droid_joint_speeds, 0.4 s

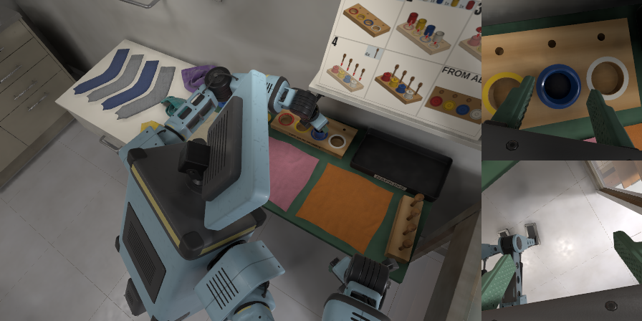R joints 66 125 -22 136 120 -79 27, 298 -418 935, 0 0 -100, 0 -100 0, 110. L joints 134 17 -92 85 75 -82 67, 639 47 895, 43 -1 -90, -3 -100 -1, 59. Torso joints 285. Base. Camera 108 -400 1813, 19 48 -85, 80 -58 -15

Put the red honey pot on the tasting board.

[0.00, 0.00, 0.00, 0.00, 0.00, 0.00, 0.00, 0.00, 0.03, 0.21, 0.00, 0.19, 0.02, -0.06, 0.07, 0.46, -0.001, 0.000, 0.000, 0.000]
